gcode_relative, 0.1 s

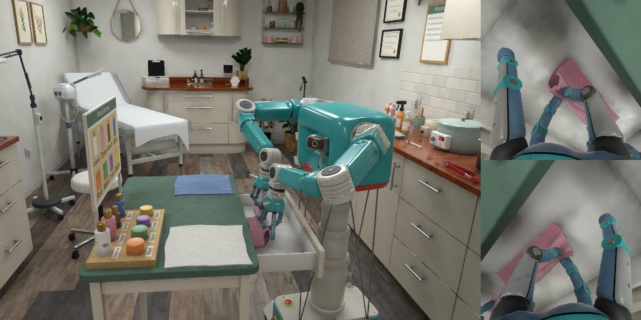R 351 -15 791, 18 -1 -98, -98 11 -18, 3, tips 0 -9 121, 75 0 122, 0 7 119, -77 0 121. L 380 197 790, 18 -3 -98, 98 -11 18, 2, tips 0 9 121, 85 0 118, 0 -6 119, -76 0 121. Base. Camera 783 1386 1426, -23 -93 -29, -97 23 2

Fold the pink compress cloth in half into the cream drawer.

T1 G91 G1 X-6.4 Y0.8 Z-5.9 A-0.1 B-0.5 C0.0 S0.0
T2 G91 G1 X-6.8 Y0.7 Z-5.8 A0.0 B-0.5 C-0.1 S0.0
